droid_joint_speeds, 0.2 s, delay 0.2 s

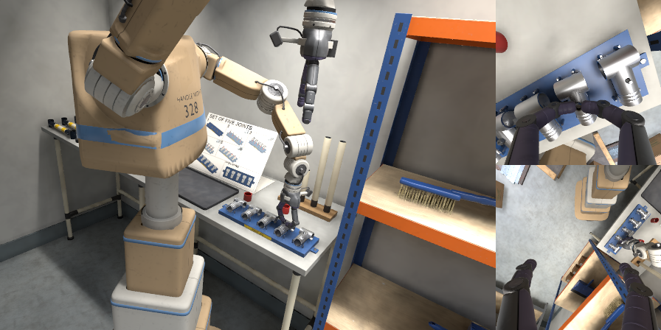R joints 149 12 -120 86 -84 57 61, 364 -189 541, 0 0 -100, 0 100 0, 126, tips 0 -74 146, 0 74 147. L joints 76 -1 -127 58 -51 6 -83, 410 136 46, 0 0 -100, 53 -85 -1, 5, tips 0 12 130, 0 -10 130. Torso joints 699. Base. Camera 288 -831 670, -4 92 -39, 99 8 10

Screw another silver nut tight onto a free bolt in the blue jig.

[0.01, -0.01, -0.01, -0.01, -0.01, 0.01, -0.02, 0.00, 0.000, 0.000, 0.000, 0.000, 0.000, 0.000, 0.00, 0.03, 0.05, 0.01, -0.02, -0.01, -2.05, 1.00, 0.000, 0.000, 0.000, 0.000, 0.000, 0.000, -0.003, 0.000, 0.000, 0.00]
